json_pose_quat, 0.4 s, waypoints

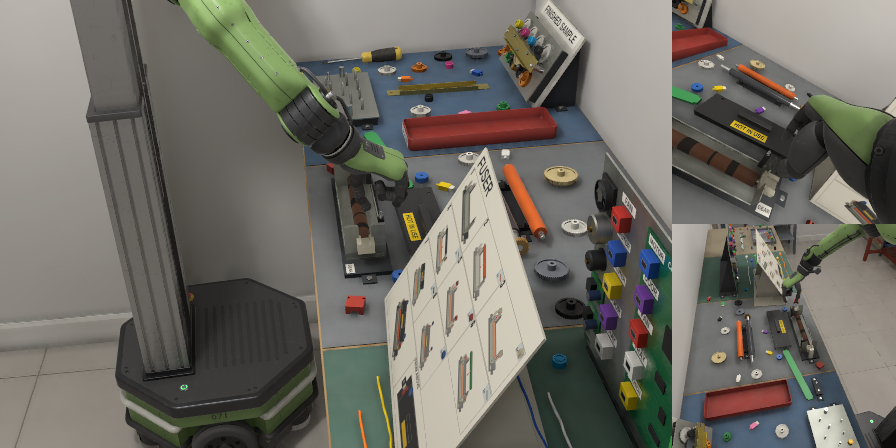R 355 -615 115, 2 17 -99, 100 -3 2, 20, tips 15 22 124, 15 71 125, 6 44 74, -10 40 66. Base. Camera 158 -1817 843, 8 84 -53, 99 -14 -6
{"arm": {"position": [0.355, -0.615, 0.115], "rotation": [0.053, -0.713, -0.696, -0.068], "gripper": 0.020, "thumb": [0.015, 0.022, 0.124], "index": [0.015, 0.071, 0.125], "middle": [0.006, 0.044, 0.074], "ring": [-0.010, 0.040, 0.066]}, "base": [0.000, 0.000, 0.000]}

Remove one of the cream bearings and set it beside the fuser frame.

{"arm": {"position": [0.324, -0.628, 0.082], "rotation": [0.044, -0.728, -0.683, -0.043], "gripper": 0.023, "thumb": [0.015, 0.020, 0.124], "index": [0.015, 0.073, 0.125], "middle": [0.006, 0.044, 0.075], "ring": [-0.010, 0.040, 0.067]}}
